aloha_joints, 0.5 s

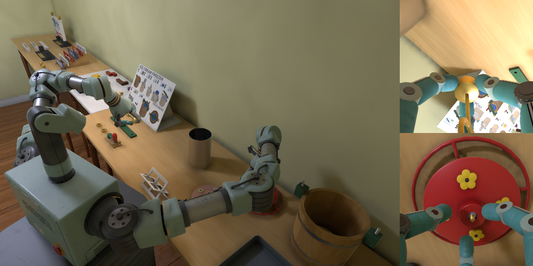R joints 100 43 -100 66 -117 109 -134, 598 -367 90, 1 0 -100, 52 -86 0, 40, tips 0 -27 146, 25 14 146, -25 14 146. L joints 124 49 -93 130 121 -104 91, 461 195 257, 56 -3 -83, -75 40 -52, 23, tips 0 20 146, 16 -9 146, -17 -10 146. Torso joints 255. Base. Camera -204 -610 869, 69 47 -56, 58 -82 2
[2.156, 0.854, -1.615, 2.275, 2.112, -1.824, 1.581, 0.16, 0.000, 0.020, 0.146, 0.016, -0.009, 0.146, -0.017, -0.010, 0.146, 1.741, 0.755, -1.738, 1.156, -2.048, 1.897, -2.331, 0.28, 0.000, -0.027, 0.146, 0.025, 0.014, 0.146, -0.025, 0.014, 0.146, 0.255, 0.000, 0.000, 0.000]

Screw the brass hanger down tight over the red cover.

[2.099, 0.804, -1.692, 1.873, 2.260, -1.834, 1.547, 0.06, 0.000, 0.015, 0.144, 0.009, -0.006, 0.143, -0.011, -0.007, 0.144, 1.725, 0.782, -1.636, 1.673, -2.066, 1.776, -2.114, 0.12, 0.000, -0.020, 0.145, 0.016, 0.009, 0.144, -0.015, 0.009, 0.145, 0.255, 0.000, 0.000, 0.000]
